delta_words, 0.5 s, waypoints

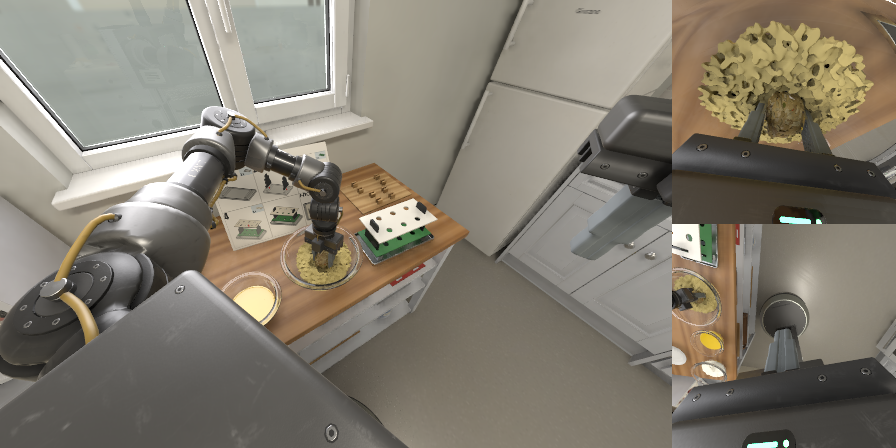R 253 173 142, 0 100 0, 82 0 -57, 0. L -42 607 428, -6 99 -12, 88 0 -48, 45. Base. Head 34 46. Camera 643, 0 72 70, 100 0 0

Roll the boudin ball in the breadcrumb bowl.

R right 0 open 1 L left 1 down 1 away 8 tipnear 19 tipleft 11 close 1 B500500500 E500500
